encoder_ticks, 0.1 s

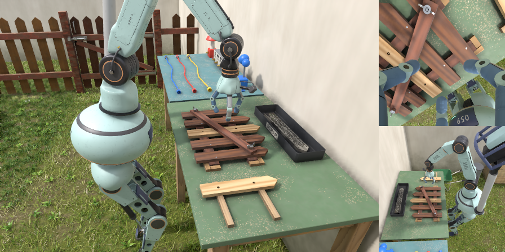R joints 23 14 119 5 40 136, 367 -157 202, 1 0 -100, -95 -31 -1, 70, tips 0 -43 147, 37 21 147, -37 21 146. Torso joints 287. Base. Camera 64 -1003 673, 16 84 -51, 98 -18 0
2309,2202,3406,2102,2506,3591,70,0,-43,147,37,21,147,-37,21,146,287,0,0,2048

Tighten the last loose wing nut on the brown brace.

done
